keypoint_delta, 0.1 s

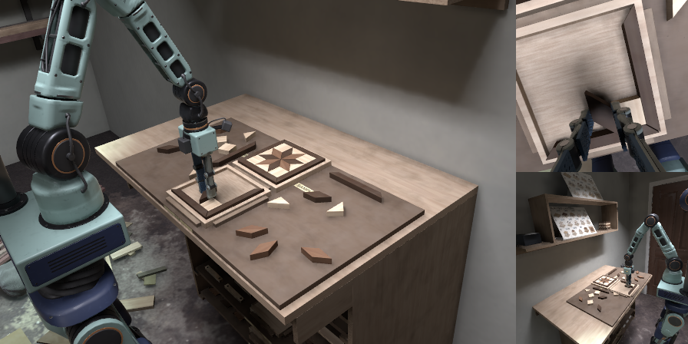R -205 667 1088, 0 100 -1, 60 -1 -80, 30. Base. Camera 736, -5 50 86, 100 10 0

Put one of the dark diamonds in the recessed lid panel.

R500504499507500492495500507 B500500500
